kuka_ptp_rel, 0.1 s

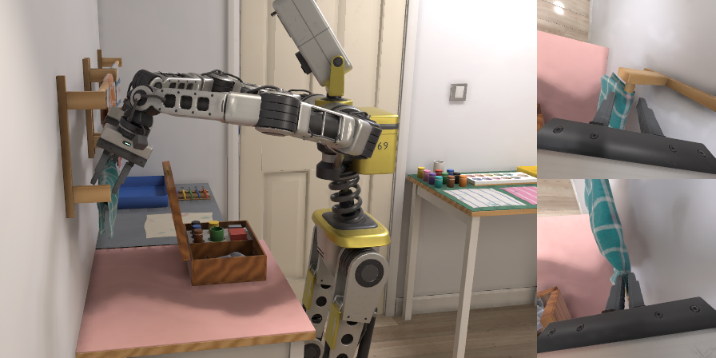R joints 105 -2 -96 48 90 -70 -41, 636 43 385, 46 16 -87, 88 -1 47, 8. L joints 110 35 -106 70 92 -67 -55, 643 232 371, 47 -2 -88, 88 0 47, 38. Torso joints 486. Base. Camera 572 1535 716, -22 -94 -25, -98 22 2

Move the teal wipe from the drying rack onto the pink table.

R: PTP_REL {A1 0.02, A2 0.05, A3 0.00, A4 0.09, A5 -0.01, A6 0.00, A7 0.05}
R: GRIP(0.3)
L: PTP_REL {A1 -0.18, A2 -0.03, A3 0.01, A4 -0.10, A5 -0.09, A6 0.14, A7 -0.03}
